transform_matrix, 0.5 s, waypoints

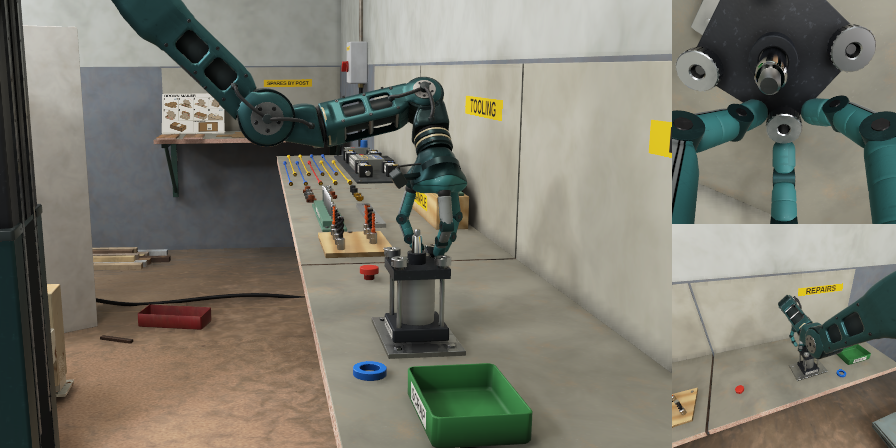R 580 -92 146, -1 0 -100, -4 100 0, 30, tips 0 -23 152, 21 12 153, -20 12 153. Base. Camera 192 -1298 433, 18 96 -20, 98 -18 -1
matrix: -0.999 -0.040 -0.007 0.580 -0.040 0.999 0.001 -0.092 0.006 0.001 -1.000 0.146; gripper: 0.030; thumb: 0.000 -0.023 0.152; index: 0.021 0.012 0.153; middle: -0.020 0.012 0.153
base: 0.000 0.000 0.000

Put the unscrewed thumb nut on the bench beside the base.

matrix: -0.999 -0.041 -0.003 0.579 -0.041 0.999 0.001 -0.092 0.003 0.001 -1.000 0.147; gripper: 0.028; thumb: 0.000 -0.021 0.153; index: 0.018 0.010 0.153; middle: -0.017 0.010 0.153
